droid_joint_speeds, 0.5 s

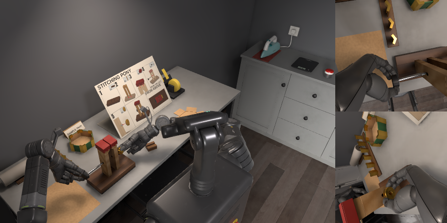R joints 50 52 -56 104 101 -42 96, 481 -79 103, -6 100 -1, 63 4 -78, 24, tips 15 26 124, 23 63 125, 7 65 125, -10 43 56, -22 42 51. L joints 71 33 -55 80 89 -102 74, 473 118 107, -61 -55 -57, -60 -15 78, 23, tips 16 -26 124, 24 -65 126, 6 -63 125, -10 -43 56, -22 -42 51. Torso joints 357. Base. Camera -267 414 1000, 54 -57 -61, -73 -69 0

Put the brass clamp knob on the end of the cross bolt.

[0.00, 0.00, 0.00, 0.00, 0.00, 0.00, 0.00, 0.91, 0.000, 0.000, 0.000, 0.000, 0.000, 0.000, 0.000, 0.000, 0.000, 0.000, 0.000, 0.000, 0.000, 0.000, 0.000, 0.00, -0.02, 0.00, 0.00, -0.01, 0.00, 0.01, 0.92, 0.000, 0.000, 0.000, 0.000, 0.000, 0.000, 0.000, 0.000, 0.000, 0.000, 0.000, 0.000, 0.000, 0.000, 0.000, 0.000, 0.000, 0.000, 0.000]
